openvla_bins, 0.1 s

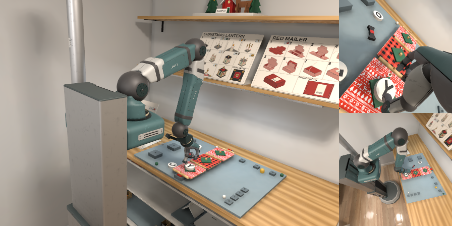R 110 248 1298, -5 95 30, 72 -18 67, 38, tips 15 11 114, 15 84 115, 6 44 74. Base. Camera 1582, 5 -95 -30

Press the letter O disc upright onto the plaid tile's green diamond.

134 121 146 126 120 123 101 128 128 128 128 128 128 128 128 128 128 128 128
